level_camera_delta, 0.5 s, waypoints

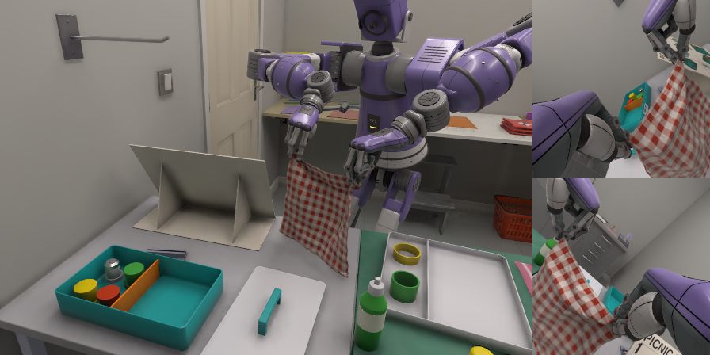R 85 311 861, -26 94 -21, -32 -29 -90, 0, tips 15 42 125, 24 50 126, 3 45 124, -10 43 55. L 204 316 713, -27 95 -18, 95 29 13, 0, tips 15 -41 125, 25 -48 125, 8 -49 126, -10 -43 56. Base. Camera 1388, 1 40 92, 100 -2 0

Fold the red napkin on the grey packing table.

R498503500500500500500t502519493i497490496m501493497r500500500 L500499498496500500501t502480492i496508497m498510494r500501500 B500500500
